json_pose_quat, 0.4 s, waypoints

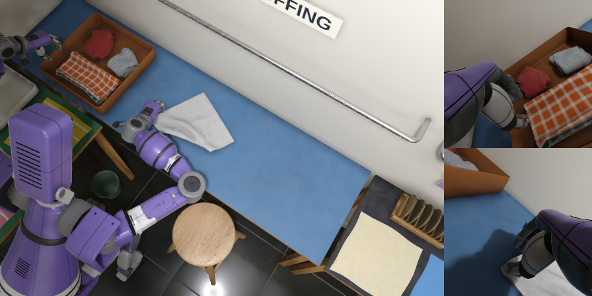R 595 -23 802, 24 4 -97, 96 15 25, 30, tips 16 24 125, 21 69 125, 4 70 125, -12 70 122. L 584 416 928, 14 -2 -99, -99 9 -14, 30, tips 15 -24 124, 21 -70 125, 4 -69 125, -13 -70 122. Base. Camera 156 -570 2126, 31 16 -93, 49 -87 1
{"right": {"position": [0.595, -0.023, 0.802], "rotation": [0.080, 0.647, 0.752, 0.095], "gripper": 0.030, "thumb": [0.016, 0.024, 0.125], "index": [0.021, 0.069, 0.125], "middle": [0.004, 0.070, 0.125], "ring": [-0.012, 0.070, 0.122]}, "left": {"position": [0.584, 0.416, 0.928], "rotation": [0.046, -0.673, 0.736, -0.055], "gripper": 0.030, "thumb": [0.015, -0.024, 0.124], "index": [0.021, -0.070, 0.125], "middle": [0.004, -0.069, 0.125], "ring": [-0.013, -0.070, 0.122]}, "base": [0.000, 0.000, 0.000]}

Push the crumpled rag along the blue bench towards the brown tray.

{"right": {"position": [0.558, -0.008, 0.795], "rotation": [0.065, 0.647, 0.755, 0.077], "gripper": 0.040, "thumb": [0.018, 0.015, 0.126], "middle": [0.004, 0.070, 0.126]}, "left": {"gripper": 0.031}}
